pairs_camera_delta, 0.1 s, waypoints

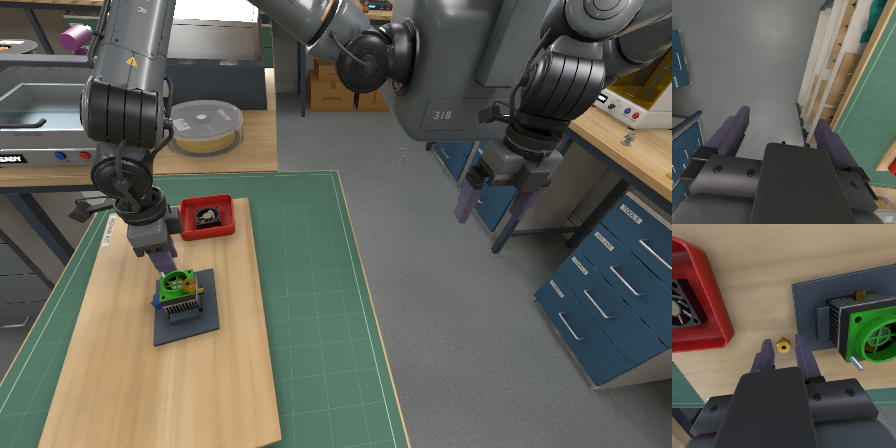R -314 69 589, -8 71 70, 34 67 -65, 32. L 261 -21 534, -7 71 70, -99 5 -15, 94. Base. Camera 520, 7 -71 -70

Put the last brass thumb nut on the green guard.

R: position x=-1 y=+2 z=+2 rotation rx=+0.0 ry=+0.2 rz=+0.1 grip=-32 | base forward=+0 left=+0 turn_left=+0.0
